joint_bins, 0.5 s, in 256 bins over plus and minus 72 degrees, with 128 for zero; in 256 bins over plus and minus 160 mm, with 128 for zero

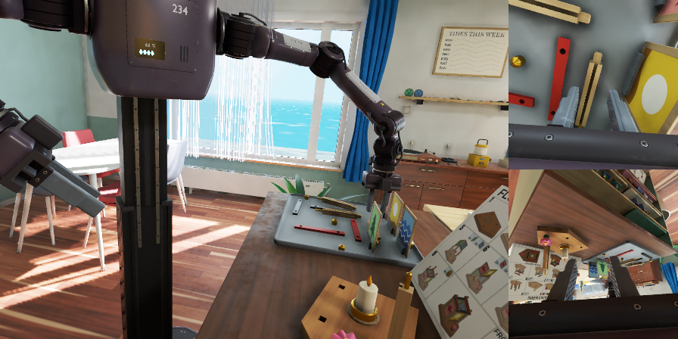R joints 76 75 -92 109 -50 28 39, 428 -188 272, 0 71 -71, -100 0 0, 41. L joints 74 79 -120 63 -47 16 45, 335 639 86, 0 0 -100, 60 80 0, 36. Torso joints 940. Base. Camera 849 -213 422, -80 55 -25, 55 83 7

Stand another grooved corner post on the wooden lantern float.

128 128 128 128 128 128 128 94 125 124 127 125 132 130 117 83 128 128 128 128
